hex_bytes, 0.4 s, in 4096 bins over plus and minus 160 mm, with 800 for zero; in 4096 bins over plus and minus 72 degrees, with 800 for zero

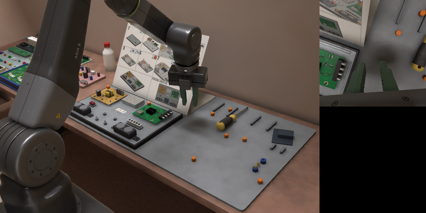R 55 566 995, 4 99 15, 95 1 -31, 24. Base. Camera 1355, -4 50 86, 100 7 0

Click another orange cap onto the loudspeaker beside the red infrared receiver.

992AB391385484463AC83800800800
